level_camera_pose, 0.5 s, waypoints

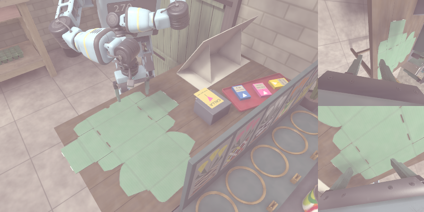R -110 605 636, 0 100 0, -93 0 -36, 110. L -174 632 898, 19 82 -54, 28 -58 -77, 50. Base. Camera 736, 0 73 69, 100 0 0
R473651409500600500407500464110 L457658474519582446528442423050 B500500500

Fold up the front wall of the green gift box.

R472651409501600501407501464110 L456658474519582446528442423050 B512432547
